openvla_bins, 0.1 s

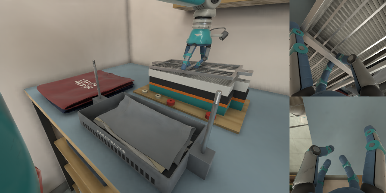R 313 0 48, 0 89 46, 100 -5 9, 20, tips 0 -20 123, 75 0 122, 0 14 124, -32 0 123. L 191 -117 510, 0 89 45, 75 30 -59, 9, tips 0 5 123, 93 0 112, 0 -18 125, -96 0 108. Base. Head 47 27. Camera 252, 0 -89 -45

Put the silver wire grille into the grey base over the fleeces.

128 128 128 128 128 128 42 128 128 128 128 128 128 128 128 128 128 128 128 128 126 127 128 128 128 0 128 128 128 128 128 128 128 128 128 128 128 128 128 128 128 128 128
